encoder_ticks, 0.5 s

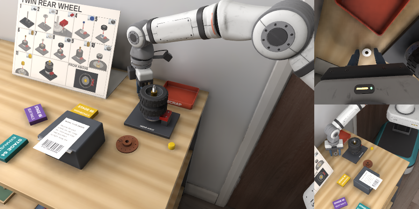R joints 27 55 57 0 67 -55, 693 -320 14, 0 0 -100, -47 88 -1, 44. Torso joints 317. Camera 553 304 492, 10 -77 -63, -99 -17 4
2353,2679,2694,2047,2816,1425,44,317

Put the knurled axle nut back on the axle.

2352,2678,2696,2047,2815,1425,0,317
